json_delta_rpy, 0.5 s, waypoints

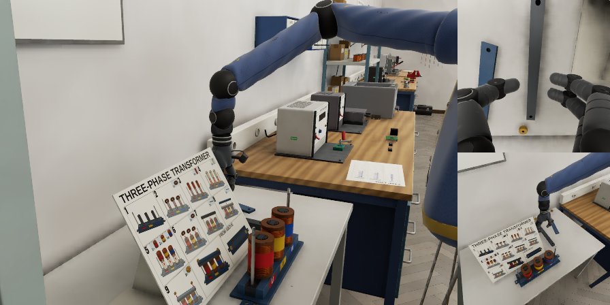R 776 -77 74, 0 0 -100, -12 99 0, 49, tips 0 -35 163, 15 36 165, -15 36 165. Base. Camera 64 910 551, 55 -79 -26, -82 -57 1

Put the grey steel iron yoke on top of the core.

{"arm": {"position": {"x": -1.5, "y": 0.6, "z": -69.5}, "rotation": {"roll": -0.1, "pitch": -0.3, "yaw": 0.0}, "grip": 0.26, "thumb": {"thumb_x": 0.0, "thumb_y": 1.9, "thumb_z": -4.0}, "index": {"index_x": 0.0, "index_y": -7.5, "index_z": -4.7}, "middle": {"middle_x": 0.0, "middle_y": -7.6, "middle_z": -4.7}}}
